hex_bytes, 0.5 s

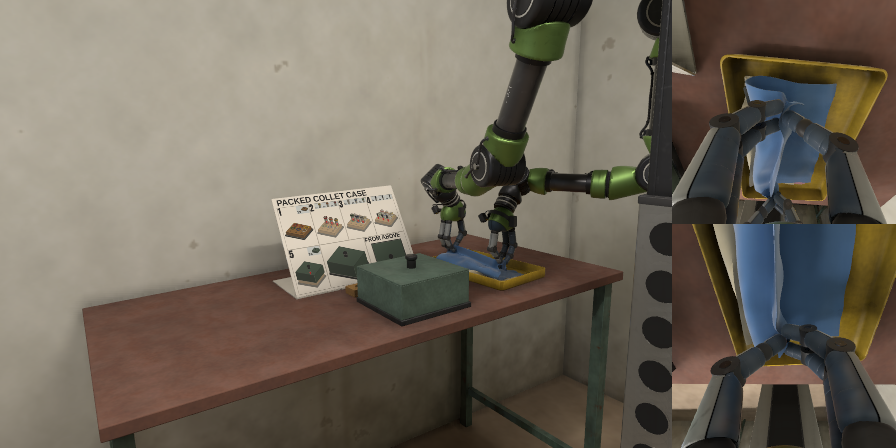R 463 408 1383, 0 100 -1, 82 0 57, 0, tips 0 -6 142, 12 6 144, -12 6 144. L 361 406 1543, 0 100 0, 84 0 54, 0, tips 0 7 142, 12 -8 145, -12 -8 145. Base. Camera 474, -1 20 98, 100 4 0

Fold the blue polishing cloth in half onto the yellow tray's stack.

7F98E2873800800800FFF8008008008008008008008008008028E5888800800800FF9800800800800800800800800800800800800
